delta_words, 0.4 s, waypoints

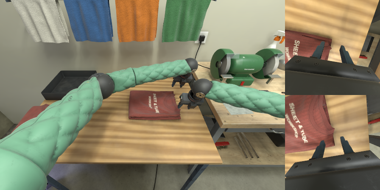R 244 564 530, -12 93 34, 99 12 1, 50. L 243 563 737, -12 93 34, 99 12 1, 50. Base. Head 0 41. Camera 1433, 0 66 75, 100 0 0

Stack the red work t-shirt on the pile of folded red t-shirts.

R up 4 tipright 2 L left 1 up 3 tipright 2 E501500
